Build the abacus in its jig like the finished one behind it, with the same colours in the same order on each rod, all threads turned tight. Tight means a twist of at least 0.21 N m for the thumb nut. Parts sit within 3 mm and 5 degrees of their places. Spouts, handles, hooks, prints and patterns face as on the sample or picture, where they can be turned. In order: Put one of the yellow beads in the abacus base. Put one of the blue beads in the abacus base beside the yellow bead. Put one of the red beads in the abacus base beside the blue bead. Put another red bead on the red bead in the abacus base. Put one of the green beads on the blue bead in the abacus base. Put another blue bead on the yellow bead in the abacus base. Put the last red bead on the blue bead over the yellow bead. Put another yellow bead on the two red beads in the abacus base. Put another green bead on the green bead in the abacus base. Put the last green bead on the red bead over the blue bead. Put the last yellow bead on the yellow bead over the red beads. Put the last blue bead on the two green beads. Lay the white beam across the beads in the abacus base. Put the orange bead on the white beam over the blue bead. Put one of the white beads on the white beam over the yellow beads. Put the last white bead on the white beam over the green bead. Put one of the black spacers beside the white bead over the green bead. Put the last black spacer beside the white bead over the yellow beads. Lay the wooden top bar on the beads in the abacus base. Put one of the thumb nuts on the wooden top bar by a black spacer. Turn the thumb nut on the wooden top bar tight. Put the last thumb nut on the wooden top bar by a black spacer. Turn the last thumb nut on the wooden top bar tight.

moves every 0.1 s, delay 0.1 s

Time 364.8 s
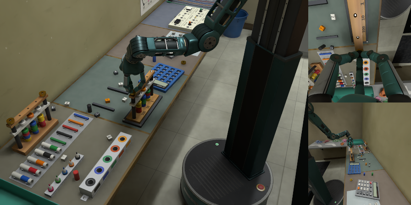C539 R478706524499600499532499405008t500488652i511506652m489506652e545647531

R501505501501558499500
R501503501501546498500
R501501501501529498500
R501499501501508499500t500498501
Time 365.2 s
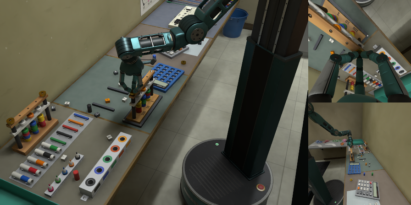C539 R478706524500600499471499404008t500488652i510506652m489506652e534638529

R501497501500488500500t500498501
R501497501500467500500t500498501
R501498501500451500500t500500501
R501499500500444501500t500501500
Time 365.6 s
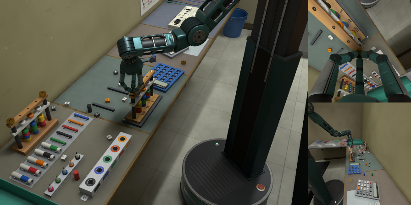C539 R478705524501600499509499400010t500486653i511506653m489506652e541644530

R501500500500442501500
R500500500501442500500
R500500501501441500500
R500500501500441500500
